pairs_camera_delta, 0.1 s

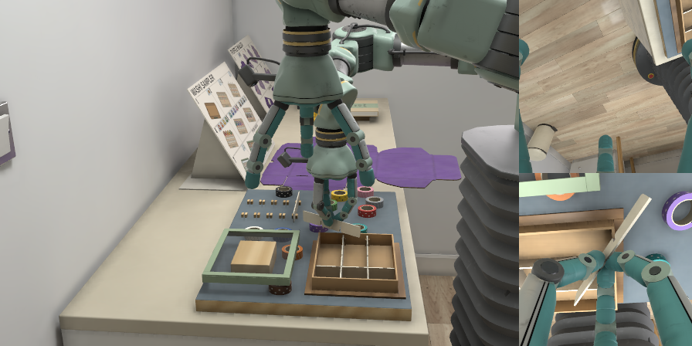R 139 86 1262, 4 95 32, 68 -26 69, 0, tips 0 -9 146, 5 4 146, -6 4 146. L 64 -8 857, 4 95 32, 4 -32 95, 142, tips 0 82 147, 71 -41 147, -71 -41 147. Base. Camera 578, -4 -95 -32

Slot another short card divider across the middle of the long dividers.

R: position x=+14 y=+13 z=-35 rotation rx=-0.3 ry=-9.4 rz=-3.3 grip=+1 thumb thumb_x=+0 thumb_y=+13 thumb_z=-7 index index_x=-15 index_y=-9 index_z=-11 middle middle_x=+15 middle_y=-9 middle_z=-11 | L: position x=+0 y=+0 z=+0 rotation rx=+0.1 ry=+0.0 rz=+0.0 | base forward=+0 left=+0 turn_left=+0.0
